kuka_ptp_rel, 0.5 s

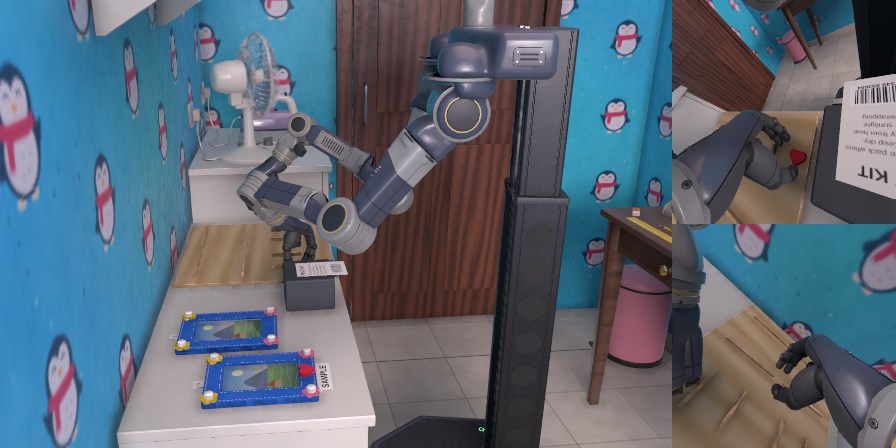R joints -39 35 55 96 -6 -86 -39, 541 -158 142, 0 0 -100, 94 34 0, 23, tips 15 28 124, 24 66 126, 6 66 125, -10 40 66, -21 39 60. L joints 6 45 -56 60 73 -88 -89, 429 -34 46, 0 0 -100, 61 80 0, 38, tips 15 -20 124, 23 -73 126, 6 -73 125, -10 -40 66, -22 -39 59. Torso joints 622. Base. Camera 186 1383 640, 10 -94 -33, -99 -10 0

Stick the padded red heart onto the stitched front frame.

R: GRIP(23.8)
L: PTP_REL {A1 -1.23, A2 -0.65, A3 0.02, A4 -3.89, A5 -0.21, A6 1.56, A7 -3.05}
L: GRIP(27.0)
L: SET_thumb({thumb_x -0.1, thumb_y -4.4, thumb_z 0.0})
L: SET_index({index_x 0.0, index_y 7.2, index_z 0.1})
L: SET_middle({middle_x 0.0, middle_y 6.0, middle_z 0.1})
